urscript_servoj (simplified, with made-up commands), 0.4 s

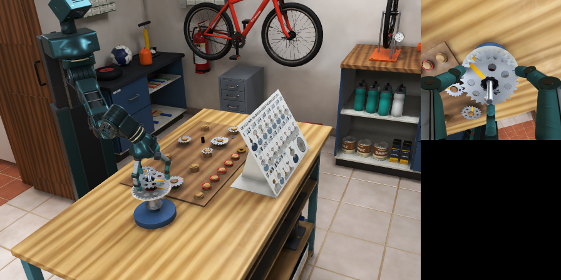R joints 7 66 57 38 -103 126, 675 -5 160, 1 0 -100, -45 -89 0, 101, tips 0 -61 153, 50 29 153, -49 29 153. Torso joints 590. Base. Camera 1751 -420 849, -76 47 -45, 56 83 -7
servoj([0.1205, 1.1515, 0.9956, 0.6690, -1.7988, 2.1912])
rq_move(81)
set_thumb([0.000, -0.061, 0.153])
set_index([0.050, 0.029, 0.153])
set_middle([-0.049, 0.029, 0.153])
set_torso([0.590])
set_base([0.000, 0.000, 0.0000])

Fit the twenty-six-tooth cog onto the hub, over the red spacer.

servoj([0.1242, 1.1477, 0.9959, 0.6771, -1.7996, 2.1928])
rq_move(107)
set_thumb([0.000, -0.057, 0.153])
set_index([0.046, 0.024, 0.153])
set_middle([-0.045, 0.024, 0.153])
set_base([0.000, 0.000, -0.0001])
